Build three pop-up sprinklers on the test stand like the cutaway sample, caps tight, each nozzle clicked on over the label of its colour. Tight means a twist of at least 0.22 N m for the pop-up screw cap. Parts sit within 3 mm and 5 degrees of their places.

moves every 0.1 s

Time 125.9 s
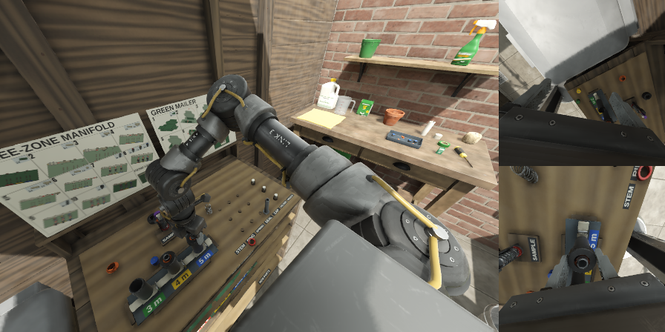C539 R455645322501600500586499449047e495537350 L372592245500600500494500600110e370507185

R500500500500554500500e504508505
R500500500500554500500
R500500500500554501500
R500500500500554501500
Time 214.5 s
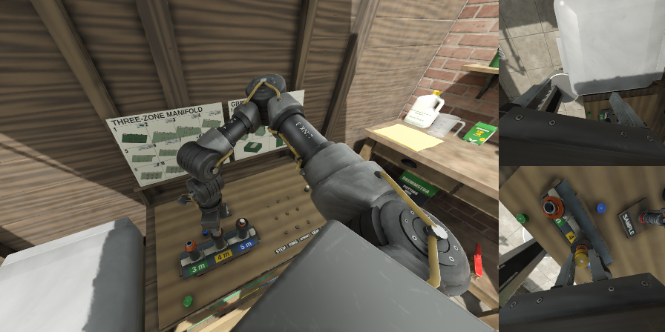C539 R475637326500600500492500600025e516539361 L372592245500600500494500600110e370507185

R500515500
R500512500
R501511500
R501513500
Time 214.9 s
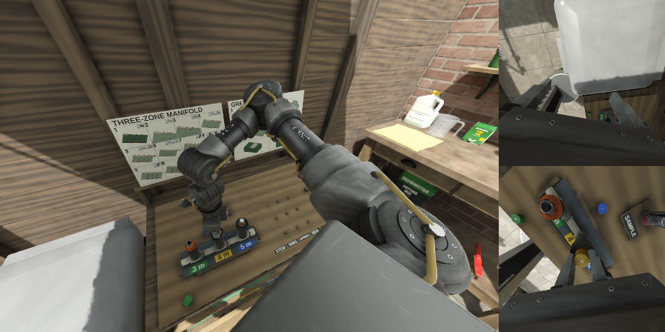C539 R475640326500600501491499600025e514542362 L372592245500600501494499600110e369507186

R501514501
R500513501
hold
hold
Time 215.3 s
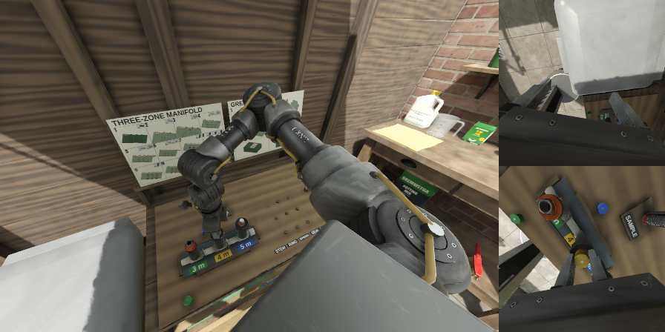C539 R475641326500600501491499600025e514543363 L372592245500600501494499600110e369507186

R500506501
R501501501
R501498500
R501496500
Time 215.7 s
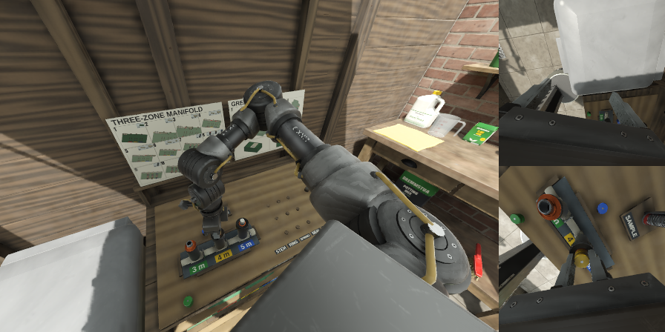C539 R475640325500600500491500600025e515543361 L372592245500600500494500600110e370507184

R500495500
hold
hold
hold
R500496499500500500511
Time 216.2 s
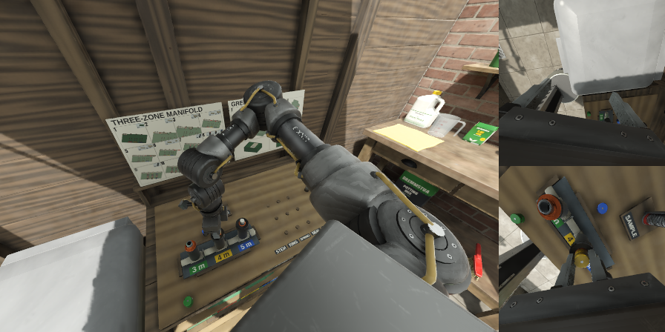C539 R475640325500600500491500600025e515543361 L372592245500600500494500600110e370507184

hold
hold
hold
R501496500e499493498
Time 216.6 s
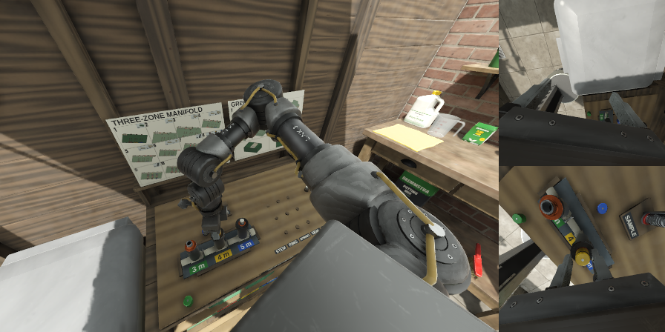C539 R475639326500600500491500600036e514542362 L372592245500600500494500600110e370507185

R501487501
R498482506500501500527
R495484515500503500500
R491489527500504500500
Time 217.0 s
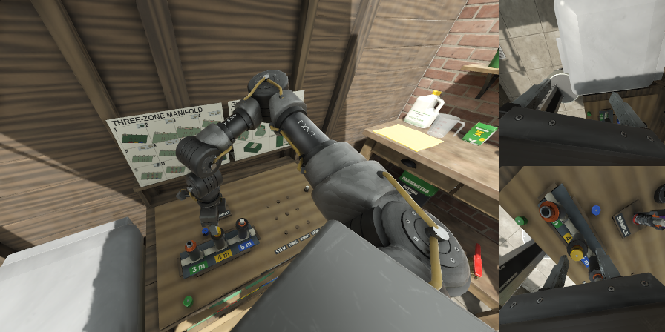C539 R474633330500600500494500600059e517537362 L372592245500600500494500600110e370507185

R487493540500504500500
R485497548500503500500
R484499550500503500500e504500501
R484501549500503500500e499502500
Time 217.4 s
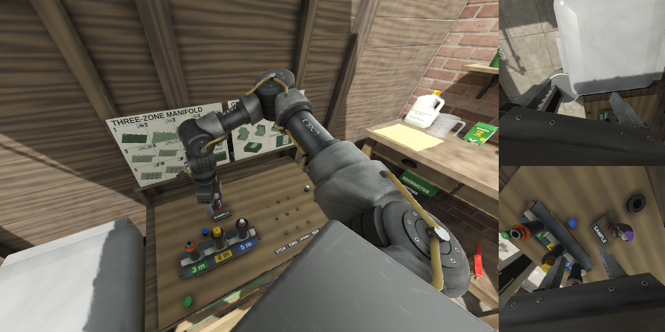C539 R467631350500600500499500600063e521536362 L372592245500600500494500600110e370507184

R483501549e495503499
R484504548501502500500e491505498
R484506549501503500500e485507496
R484510549501503500500
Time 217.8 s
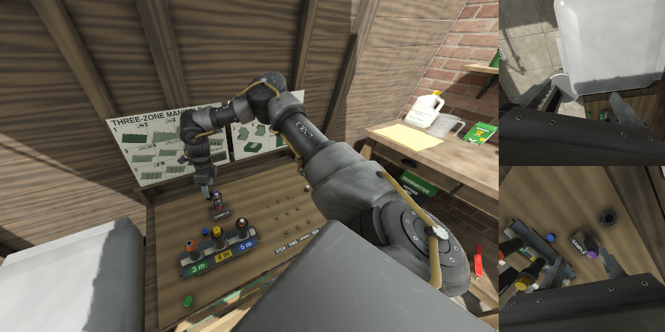C539 R461633371501600500503500600063e517538362 L372592245500600500494500600110e370507185

R484514547501503501500
R486523541501503501500
R488532535501502500500
R490540526501502500500
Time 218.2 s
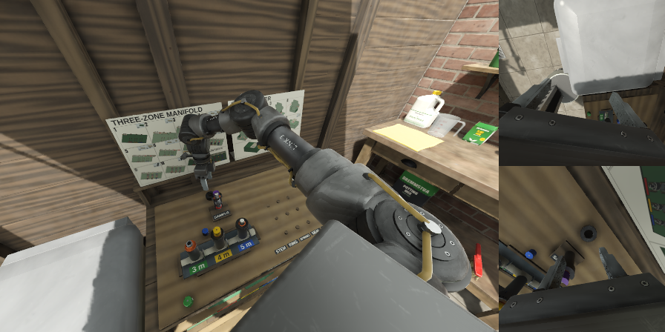C539 R455643388500600500506500600063e506548359 L372592245500600500494500600110e370507185

R493546518501502500500
R496543510500502500500
R498533505e487535490
R499521501501501500500e494524493
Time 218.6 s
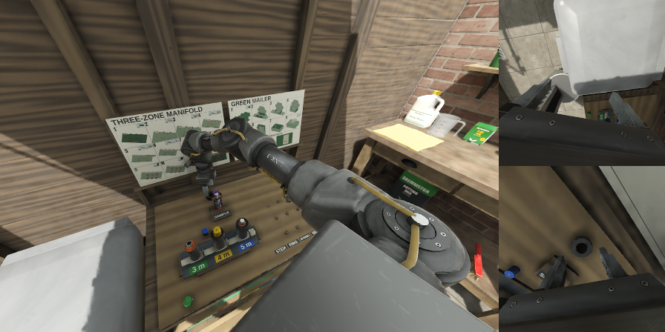C539 R454659392500600500509500600063e498564354 L372592245500600500494500600110e370507185

hold
hold
hold
hold
hold
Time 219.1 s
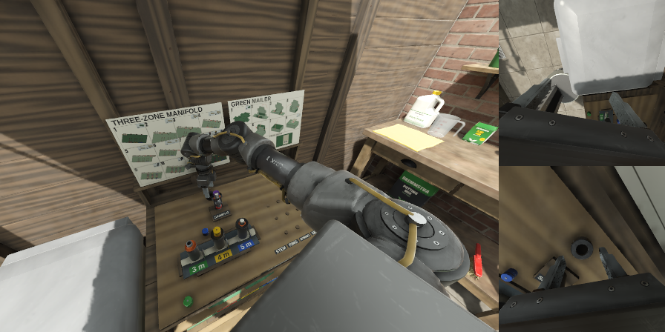C539 R454660392500600500509500600063e497567354 L372592245500600500494500600110e370507185

R500511500
R500521500499500501500
R500525499
R500521500
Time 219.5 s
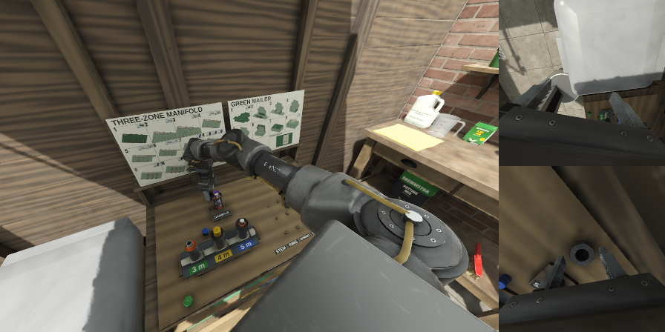C539 R454667392500600499509501600063e495573351 L372592245500600500494500600110e370507185

R500514500
R500505500501500500480
hold
R501500500500500500500
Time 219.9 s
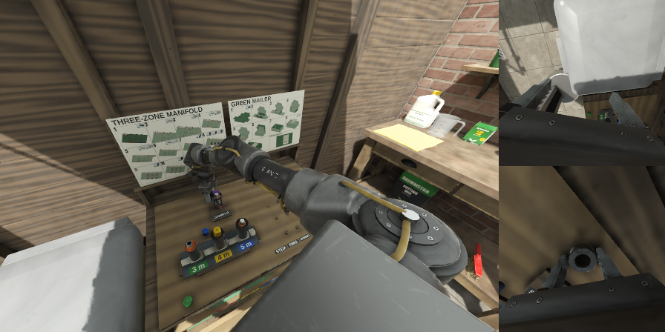C539 R454671392500600500509500600047e494576350 L372592245500600500494500600110e370507185

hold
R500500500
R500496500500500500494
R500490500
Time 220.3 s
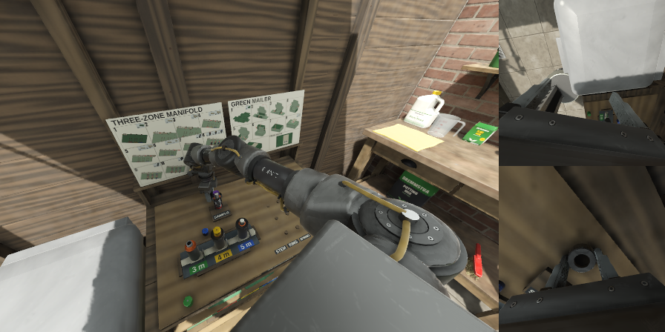C539 R454671391500600500509500600047e495575350 L372592245500600500494500600110e370507185

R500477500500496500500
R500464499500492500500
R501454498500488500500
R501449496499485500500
